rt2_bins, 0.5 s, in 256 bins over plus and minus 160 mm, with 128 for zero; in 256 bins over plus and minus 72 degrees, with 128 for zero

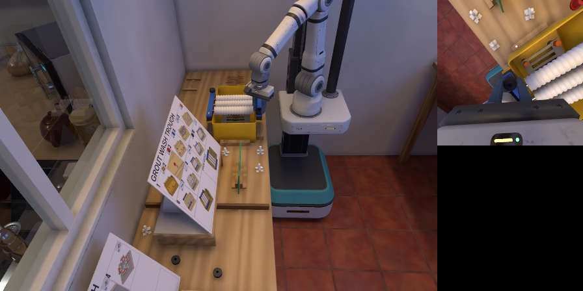R 305 -251 169, 0 0 -100, -50 -86 0, 28. Base. Camera 1406 -283 964, -73 -11 -67, -8 99 -8

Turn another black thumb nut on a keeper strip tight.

0 128 128 129 128 128 130 155 128 128 128
